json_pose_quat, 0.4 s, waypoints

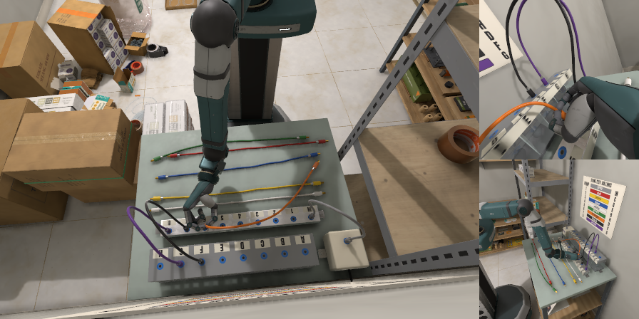R 739 -128 73, 87 40 -29, 42 -91 0, 0, tips 18 35 106, 19 51 108, 7 45 63. Base. Camera 884 -10 827, -44 -3 -90, -1 100 -3
{"arm": {"position": [0.739, -0.128, 0.073], "rotation": [0.127, -0.786, -0.170, -0.581], "gripper": 0.000, "thumb": [0.018, 0.035, 0.106], "index": [0.019, 0.051, 0.108], "middle": [0.007, 0.045, 0.063]}, "base": [0.000, 0.000, 0.000]}

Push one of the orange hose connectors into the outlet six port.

{"arm": {"position": [0.740, -0.131, 0.069], "rotation": [0.126, -0.786, -0.169, -0.581], "thumb": [0.019, 0.047, 0.099], "index": [0.022, 0.038, 0.099]}}
